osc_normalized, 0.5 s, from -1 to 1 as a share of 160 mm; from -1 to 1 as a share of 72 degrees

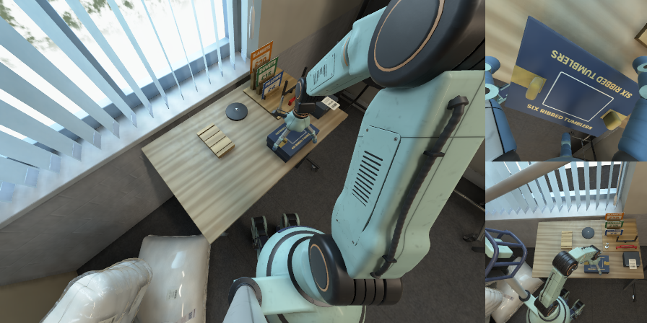R 424 -38 81, -1 -3 -100, 59 -81 2, 142, tips 0 -102 133, 89 51 133, -89 51 134. Base. Camera 36 206 690, 42 -3 -91, -7 -100 0

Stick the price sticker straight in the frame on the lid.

[0.002, 0.000, 0.244, 0.000, 0.000, 0.000, -1.00, 0.000, 0.000, 0.000, 0.000, 0.000, 0.000, 0.000, 0.000, 0.000, 0.000, 0.000, 0.000]
